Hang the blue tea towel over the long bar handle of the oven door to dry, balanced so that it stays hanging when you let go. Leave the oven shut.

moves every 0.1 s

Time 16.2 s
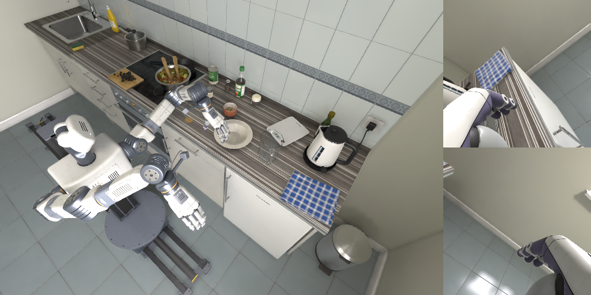C552 R474685326500600500578500437096t515488623i521606624m504606625r487607622l472604602e384677329 L492700429500600500422500563096t515512623i521394624m504394625r487393622l472396602e436700499

hold
R500498500 L500498500
R500494500e500494500 L500494500e500494500
R500488501e500487499 L500488500e500488500
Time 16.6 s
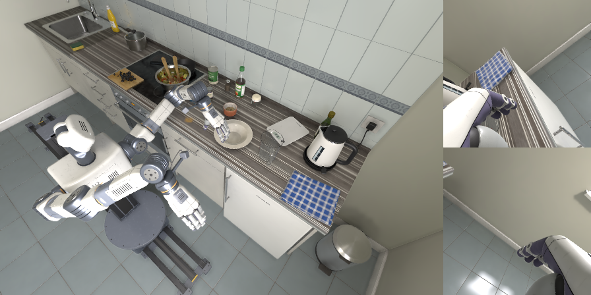C552 R474683326500600500578500437096t515488623i521606624m504606625r487607622l472604602e384677330 L492699429500600500422500563096t515512623i521394624m504394625r487393622l472396602e436699499

R500481500e500480498 L500481500e500481500
R500476500e501477503 L500476500e500476500
R500471500e502476510 L500471500e499471499
R500473500e501476508 L500473500e499473499
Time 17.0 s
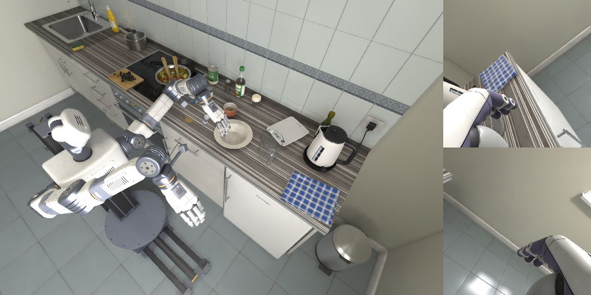C552 R474673326500600500578500437096t515488623i521606624m504606625r487607622l472604602e384668331 L492689429500600500422500563096t515512623i521394624m504394625r487393622l472396602e436690499

R500476500e500477503 L500475500e499476500
R500478500e500478500 L500478500e500478500
R500477500e501478502 L500478500e500478500
R500478500e500478500 L500479500e500479500
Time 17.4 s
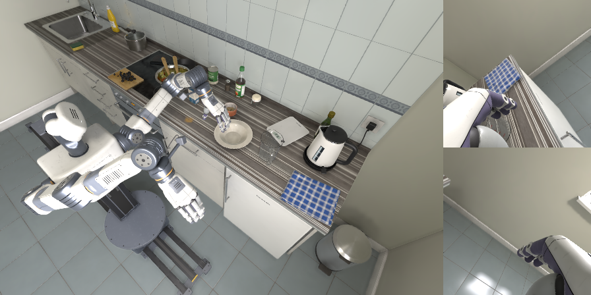C552 R474664326500600500578500437096t515488623i521606624m504606625r487607622l472604602e384659332 L492680429500600500422500563096t515512623i521394624m504394625r487393622l472396602e436681499

R500478500e500478500 L500478500e500478500
R500479500e500478498 L500479500e500479500
R501479500e500478499 L500478500e500479500
R501479500e500478498 L500478500e501479500
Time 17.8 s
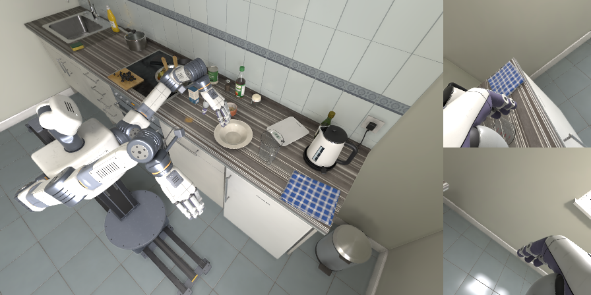C552 R474657326500600500578500437096t515488623i521606624m504606625r487607622l472604602e384651332 L492672429500600500422500563096t515512623i521394624m504394625r487393622l472396602e436672499

R500477500e500477500 L500477500e500477500
R500477500e500477500 L500478500e500477500
R500477500e500477500 L500477500e500477500
R500477500e500477500 L500477500e500477500
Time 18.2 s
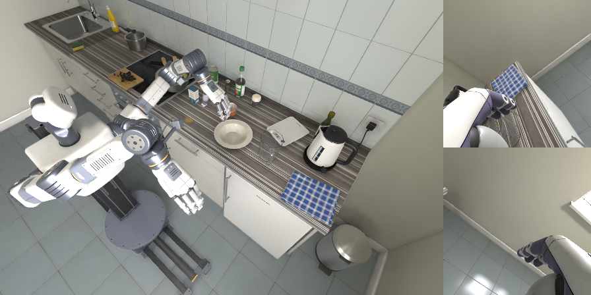C552 R474646327500600500578500437096t515488623i521606624m504606625r487607622l472604602e384642332 L492662429500600500422500563096t515512623i521394624m504394625r487393622l472396602e436663499

R500479500e500478497 L500479500e500479500
R500483500e498478490 L500483500e501483501
R500490500e498485489 L500490500e502490501
hold
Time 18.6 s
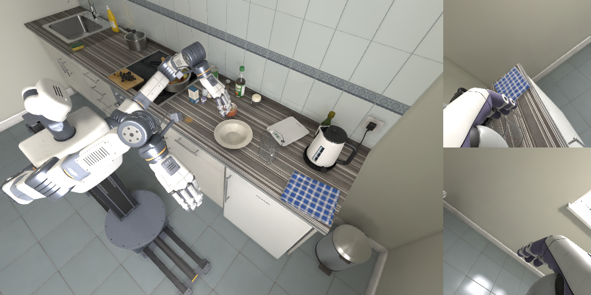C552 R474641327500600500578500437096t515488623i521606624m504606625r487607622l472604602e384633329 L492656429500600500422500563096t515512623i521394624m504394625r487393622l472396602e436656499

hold
hold
hold
hold
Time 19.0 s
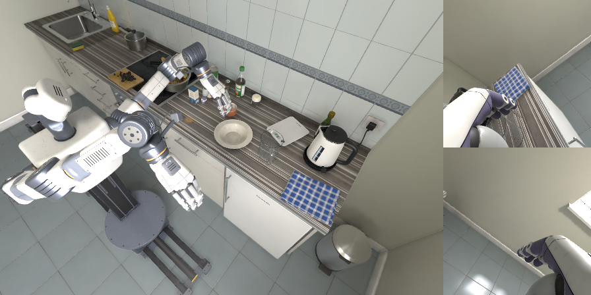C552 R474641327500600500578500437096t515488623i521606624m504606625r487607622l472604602e384633329 L492656429500600500422500563096t515512623i521394624m504394625r487393622l472396602e436656499

hold
B502500504
B507500511
B514500521
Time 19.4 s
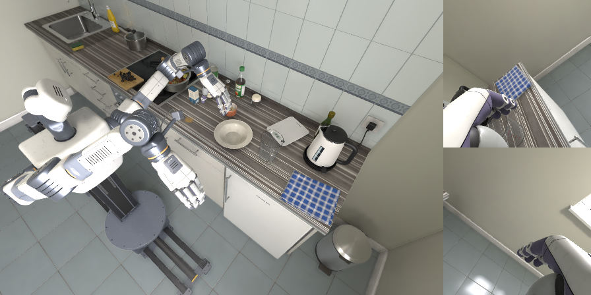C552 R476640328500600500579500439096t515488623i521606624m504606625r487607622l472604602e385633329 L493656431500600500421500561096t515512623i521394624m504394625r487393622l472396602e436656500

B521499531
B528499541
B534498549
B540496557
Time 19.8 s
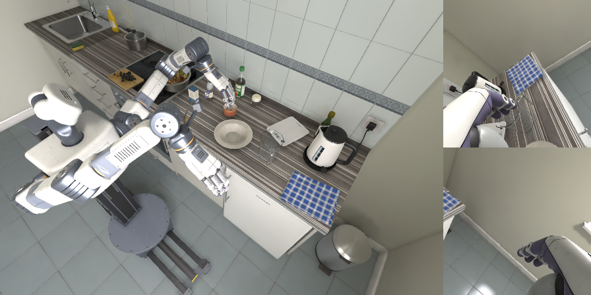C552 R494641338500600500586500449096t515488623i521606624m504606625r487607622l472604602e401633328 L498656442500600500414500551096t515512623i521394624m504394625r487393622l472396602e433656503

B545494565
B550491571
B554488576
B557484580
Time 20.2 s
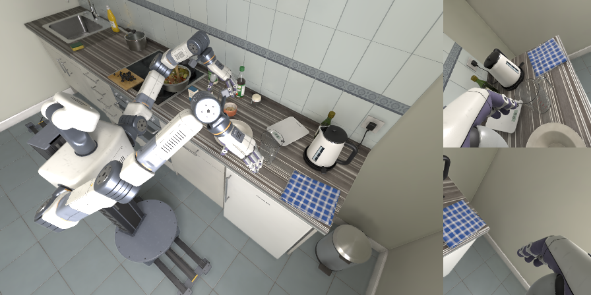C552 R516640353500600500594500465096t515488623i521606624m504606625r487607622l472604602e430633327 L501656456500600500406500535096t515512623i521394624m504394625r487393622l472396602e425657505

B557480581
B558476584
L499499499 B557473584
B555469585
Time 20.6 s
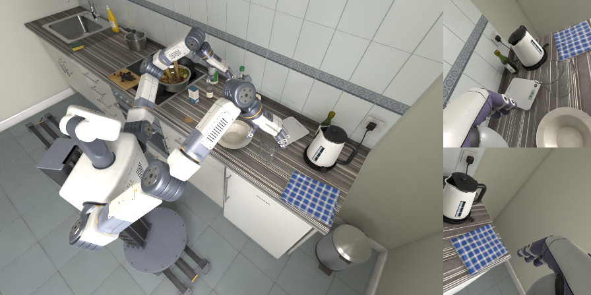C552 R538641374500600500599500489096t515488623i521606624m504606625r487607622l472604602e461633328 L499656470500600500401500511096t515512623i521394624m504394625r487393622l472396602e414657499

B551466583
B547465579
B542466574
B536466569
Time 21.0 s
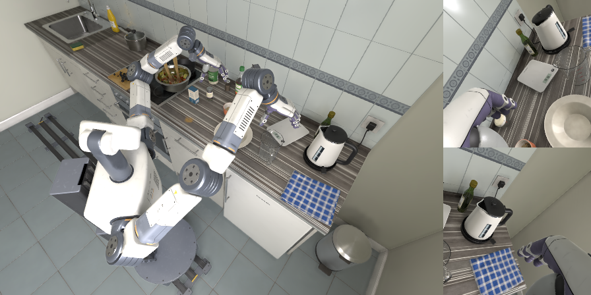C552 R551641393500600500599500512096t515488623i521606624m504606625r487607622l472604602e486633331 L491656478500600500401500488096t515512623i521394624m504394625r487393622l472396602e401656487

B530468563
B526471556
B521474547
B515478538
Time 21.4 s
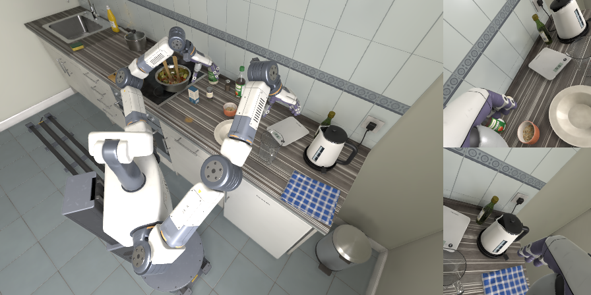C552 R555641408500600500596500529096t515488623i521606624m504606625r487607622l472604602e501633334 L480656480500600500404500471096t515512623i521394624m504394625r487393622l472396602e391656474

B511484530
B507490520
B503495510
hold
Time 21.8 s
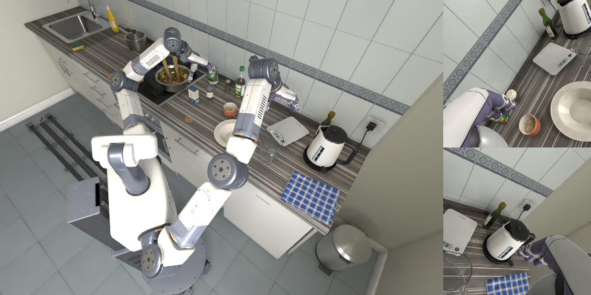C552 R555641412500600500594500534096t515488623i521606624m504606625r487607622l472604602e506633336 L476656480500600500406500466096t515512623i521394624m504394625r487393622l472396602e387656469

hold
hold
hold
hold
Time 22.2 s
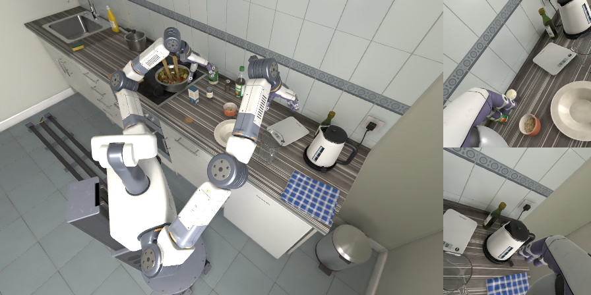C552 R555641412500600500594500534096t515488623i521606624m504606625r487607622l472604602e506633336 L476656480500600500406500466096t515512623i521394624m504394625r487393622l472396602e387656469

R500500501
R499501504502499501500
R498503509506499503500
R497506515510498506500
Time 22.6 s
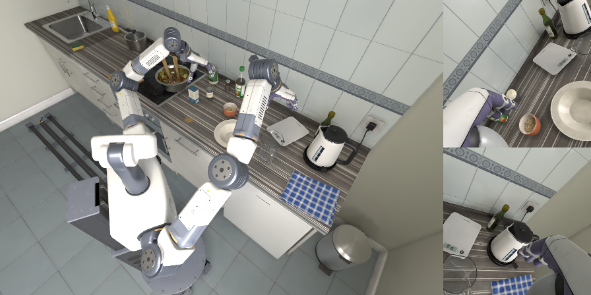C552 R554641415498600505594500535096t515488623i521606624m504606625r487607622l472604602e506634336 L476656481500600500406500466096t515512623i521394624m504394625r487393622l472396602e387656469

R495507520514497509500
R493507526517497512500e509507495
R490505530521497515500e511507494
R486502534525498519500e513509493
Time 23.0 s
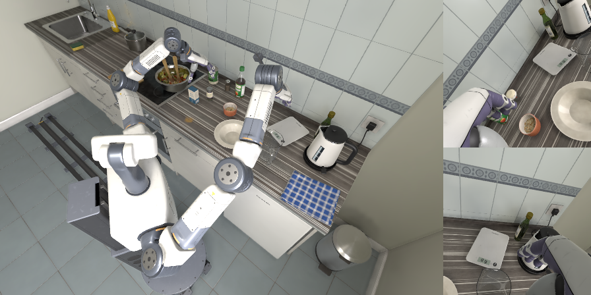C552 R550644426480594528591507540096t515488623i521606624m504606625r487607622l472604602e510636335 L477656480500600500406500466096t515512623i521394624m504394625r487393622l472396602e387656469

R483498535528498523500e516512492
R480492536530500527500e517514491
R479486534531501532500e517515491
R479479532533503538500e518517491
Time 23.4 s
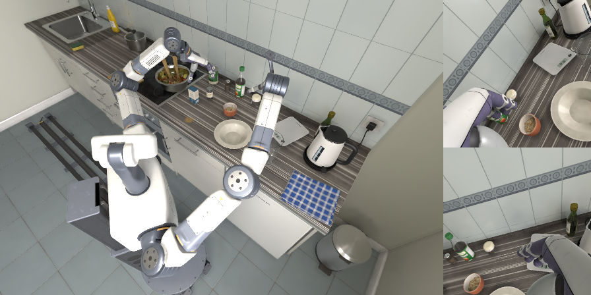C552 R541639441449562560585525546096t515488623i521606624m504606625r487607622l472604602e516641332 L477656480500600500406500466096t515512623i521394624m504394625r487393622l472396602e387656469

R482472527533504543500e518518491
R487465521532505549500e517520491
R495461514531505554500e517520491
R506460507530506560500e517522490
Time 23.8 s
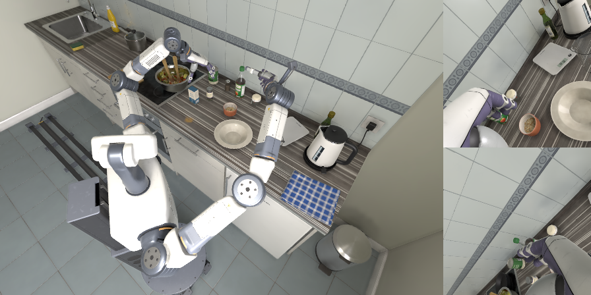C552 R535625449435501576566550556096t515488623i521606624m504606625r487607622l472604602e522649329 L476656480500600500406500466096t515512623i521394624m504394625r487393622l472396602e387656469

R519462500528506565500e517523489
R534468492526506569500e516524489
R549477484525505572500e516525488
R564489477523505574500e514526486
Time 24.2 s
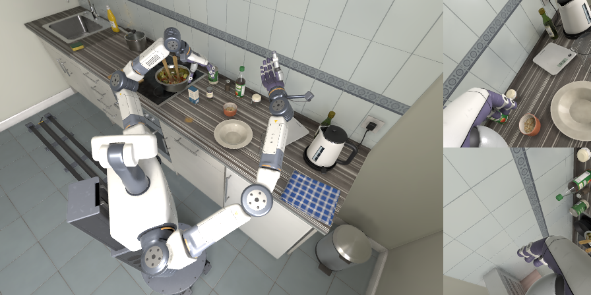C552 R552608445486424564507564577096t515488623i521606624m504606625r487607622l472604602e528658324 L476656481500600500406500466096t515512623i521394624m504394625r487393622l472396602e387656469

R575503470523506575500e514525485
R583517462523508576500
R584530456522509573500
R582540449522511571500
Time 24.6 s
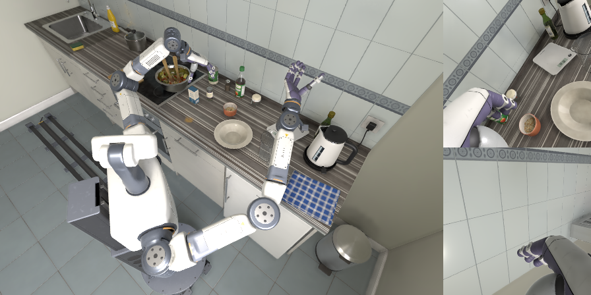C552 R583614432561432542470529591096t515488623i521606624m504606625r487607622l472604602e534666318 L477656481500600500406500466096t515512623i521394624m504394625r487393622l472396602e387656469

R575549443522513567500
R566555439521514563500
R557560435519515560500
R545561434517516557500
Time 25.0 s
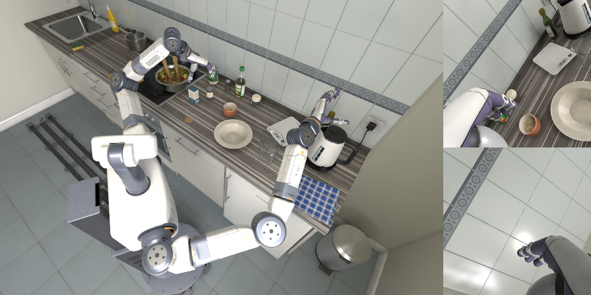C552 R614641404599508513489475596096t515488623i521606624m504606625r487607622l472604602e538673308 L477656481500600500406500466096t515512623i521394624m504394625r487393622l472396602e387656469

R533563433515516554500
R522563434514517551500e505514470
R513562435512516547500e505513470
R506560437510516544500
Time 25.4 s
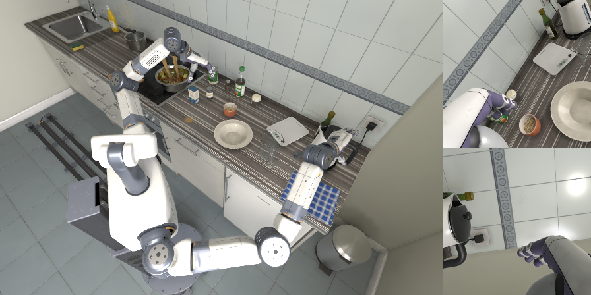C552 R621664381578563502527464589096t515488623i521606624m504606625r487607622l472604602e540679296 L477656480500600500406500466096t515512623i521394624m504394625r487393622l472396602e387656469

R500558439508515541500
R495553443507514537500
R492547448506512533500
R490541453504511529500
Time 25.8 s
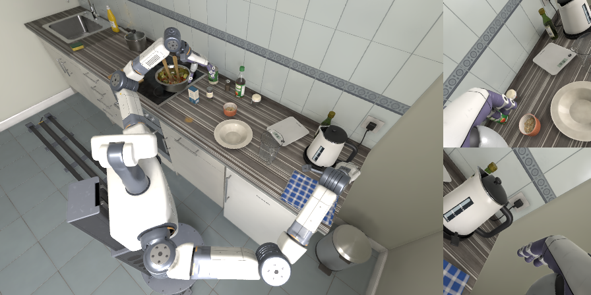C552 R618689356532595499561480577096t515488623i521606624m504606625r487607622l472604602e541686285 L477656480500600500406500466096t515512623i521394624m504394625r487393622l472396602e387656469

R488535458503510525500
R488528465502508521500
R490521472502506516500
R492515478501505512500
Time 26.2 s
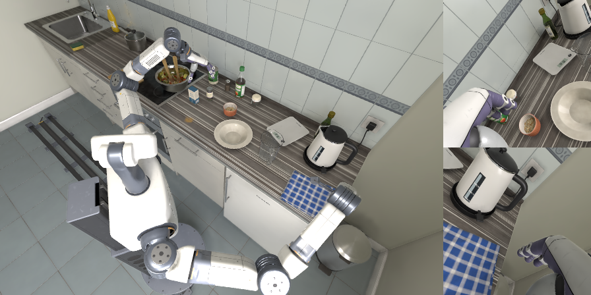C552 R613700343506600500572496569096t515488623i521606624m504606625r487607622l472604602e540690278 L477656480500600500406500466096t515512623i521394624m504394625r487393622l472396602e387656469

R494510486500503508500
R497505493500502505500
hold
R500500500
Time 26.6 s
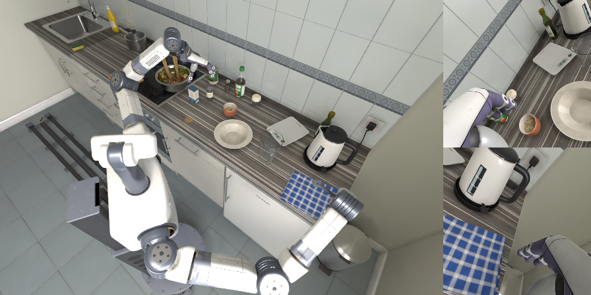C552 R611702340500600500574500567096t515488623i521606624m504606625r487607622l472604602e540691276 L476656480500600500406500466096t515512623i521394624m504394625r487393622l472396602e387656469

hold
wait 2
L500501501
L500503502498499499500
L499505504496498498500
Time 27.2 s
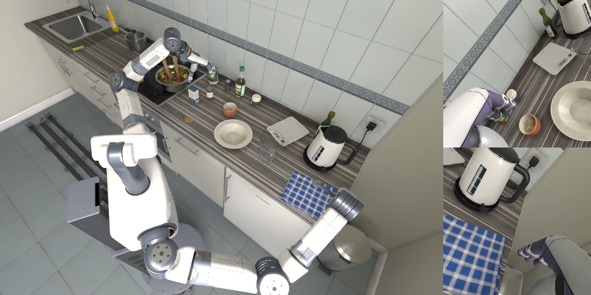C552 R611702340500600500574500568096t515488623i521606624m504606625r487607622l472604602e540691276 L476656481500600500406500466096t515512623i521394624m504394625r487393622l472396602e387657469

L499508506493496497500e497512502
L500512508491495496500e497516503
L502516509489494496500e499521505
L504519509486493495500e502525507
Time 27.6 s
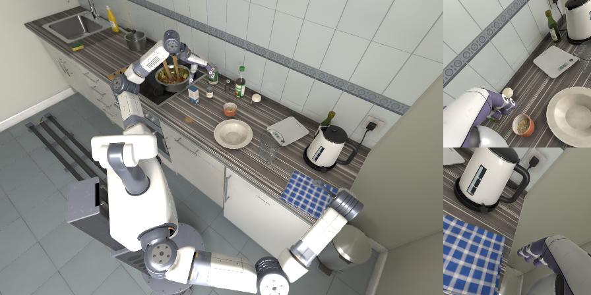C552 R611702340500600500574500568096t515488623i521606624m504606625r487607622l472604602e540692276 L477661483506599488409501460096t515512623i521394624m504394625r487393622l472396602e387663471

L508523509484493495500e504532508
L512525507482493494500e509534509
L518528503481494495500
L524528498479495495500e518537508
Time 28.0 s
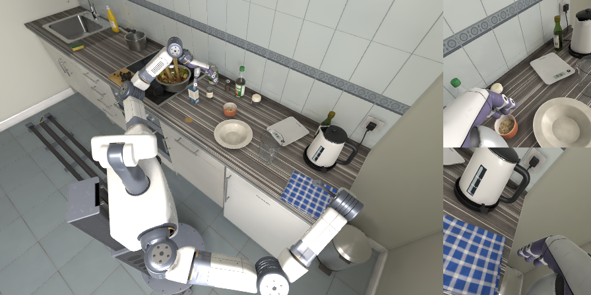C552 R611702340500600500574500568096t515488623i521606624m504606625r487607622l472604602e540692276 L481670485515593466413497451096t515512623i521394624m504394625r487393622l472396602e390676474

Re501499500 L532528492478496496500e526538508
L540527485477497496500e534538508
L548522476478499498500e540535506
L553519467478501499500e546530504
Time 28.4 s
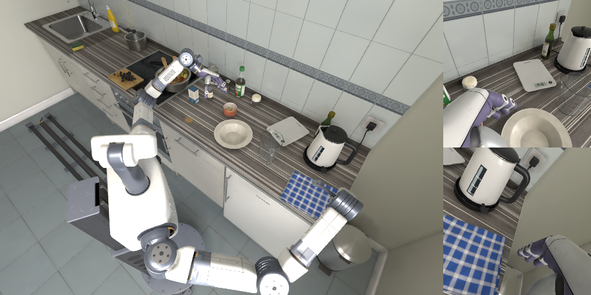C552 R611702340500600500574500568096t515488623i521606624m504606625r487607622l472604602e540691276 L496680479522577441414486450096t515512623i521394624m504394625r487393622l472396602e402691477

L559512457480503501500e555523502
L562507447482504502500e560516499
L566503436485506504500e567509495
L566503427489508507500e570502490
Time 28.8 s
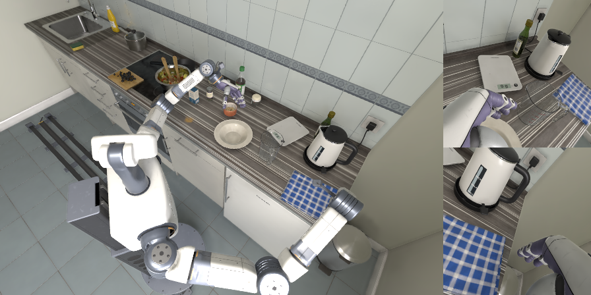C552 R611702340500600500574500568096t515488623i521606624m504606625r487607622l472604602e540691276 L517683462518562424413474459096t515512623i521394624m504394625r487393622l472396602e425698477

L564505421494509509500e573493485
L559506417500509510500e570485480
L552507414505509510500e567478475
L545506413509509509500e566471469
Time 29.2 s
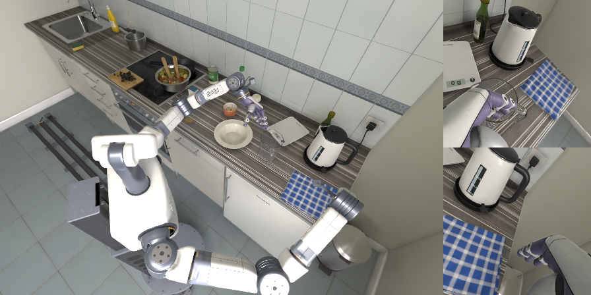C552 R612702340500600500574500568096t515488623i521606624m504606625r487607622l472604602e540691276 L544685427498559419413459473096t515512623i521394624m504394625r487393622l472396602e454693470

L539506413513507508500e560466465
L532506417517506507500e554461460
L525506424520504505500e546457458
L520506432521502503500e537455457
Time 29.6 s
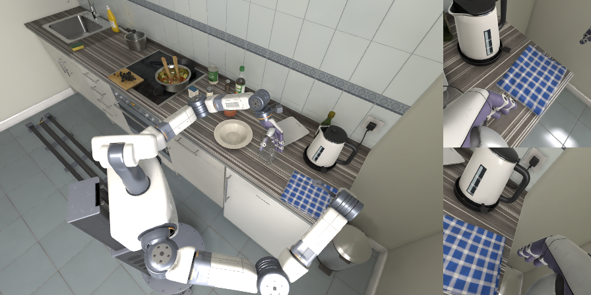C552 R612702340500600500574500568096t515488623i521606624m504606625r487607622l472604602e540691276 L557688395484574434415456472096t515512623i521394624m504394625r487393622l472396602e476678455

L515506441522501500500e530454456
L513505450523500498500e525457454
L511504459523499497500e519459455
L510503467522497496500e514463456
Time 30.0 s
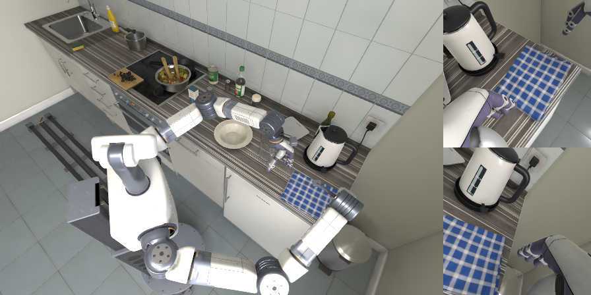C552 R611702340500600500574500568096t515488623i521606624m504606625r487607622l472604602e540691276 L563691375484590460414467460096t515512623i521394624m504394625r487393622l472396602e487661437

L509501474520497495500e509466459
L509499480519497494500e505470461
L508497485517497493500e502473465
L507496489515497493500e500478470
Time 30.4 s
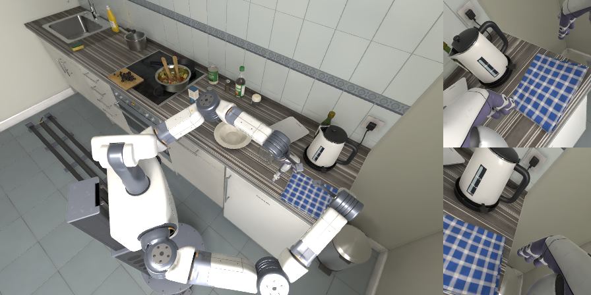C552 R611702340500600500574500568096t515488623i521606624m504606625r487607622l472604602e540692276 L567691367492598484415485450096t515512623i521394624m504394625r487393622l472396602e490648421

L506496493512497494500e500483475
L505496495510498495500e499487480
L503497497507499496500e499490486
L502498498504499498500
